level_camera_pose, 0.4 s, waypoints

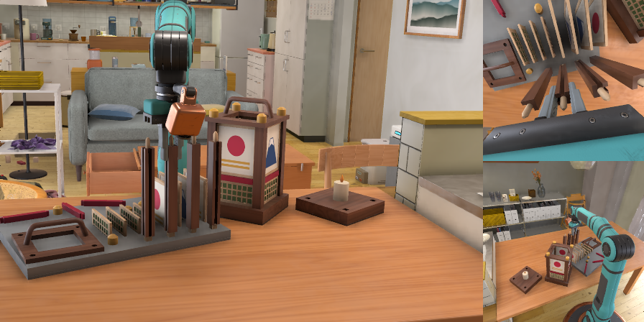R -144 304 1298, 1 100 0, 85 -1 52, 22. Camera 519, 1 24 97, 100 -3 0
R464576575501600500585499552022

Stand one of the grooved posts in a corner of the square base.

R467567573500600500585499552000
